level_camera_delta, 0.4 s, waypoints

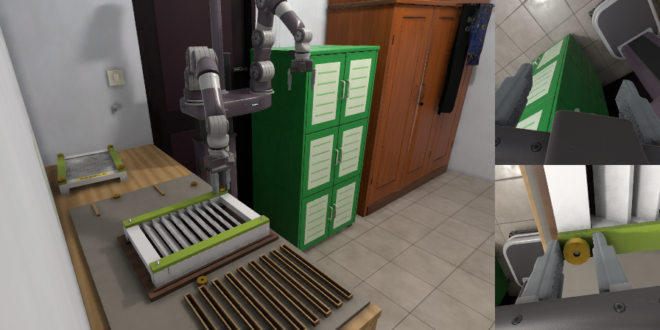R -105 496 962, 0 100 0, -78 0 -63, 34. L 244 238 1459, 0 100 0, -99 0 17, 94. Base. Camera 592, -1 39 92, 100 2 0

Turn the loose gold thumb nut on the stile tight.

R500500500500402500500 L500500500500500500500 B499500500
